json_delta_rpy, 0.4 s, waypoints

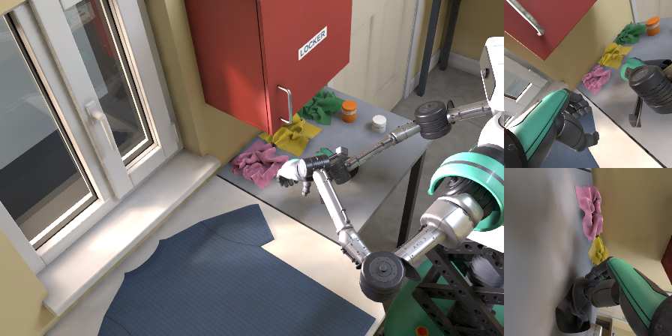R 544 67 809, 2 -67 -74, 100 4 0, 0, tips 14 49 121, 21 59 126, 3 58 125, -13 51 122, -28 53 109. L 494 303 969, 0 0 -100, -94 34 0, 40, tips 15 -20 124, 21 -74 125, 4 -75 125, -13 -75 122, -28 -77 109. Base. Camera -141 1103 2169, 49 -47 -73, -76 -64 -9

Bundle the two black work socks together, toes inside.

{"right": {"position": {"x": -10.3, "y": 4.3, "z": -8.4}, "rotation": {"roll": 0.0, "pitch": 0.1, "yaw": 2.3}, "thumb": {"thumb_x": 6.7, "thumb_y": 30.0, "thumb_z": -19.1}, "index": {"index_x": -1.6, "index_y": -27.3, "index_z": -13.0}, "middle": {"middle_x": 1.3, "middle_y": -11.9, "middle_z": -5.9}, "ring": {"ring_x": 0.0, "ring_y": -0.1, "ring_z": 0.0}, "little": {"little_x": 0.1, "little_y": 0.0, "little_z": 0.0}}, "left": {"position": {"x": 0.0, "y": -0.1, "z": 0.0}, "grip": 0.42, "thumb": {"thumb_x": 0.0, "thumb_y": 0.3, "thumb_z": 0.0}, "index": {"index_x": 0.0, "index_y": -0.2, "index_z": 0.0}, "middle": {"middle_x": 0.0, "middle_y": -0.1, "middle_z": 0.0}, "ring": {"ring_x": 0.0, "ring_y": -0.4, "ring_z": 0.0}, "little": {"little_x": 0.6, "little_y": 0.2, "little_z": -0.1}}}
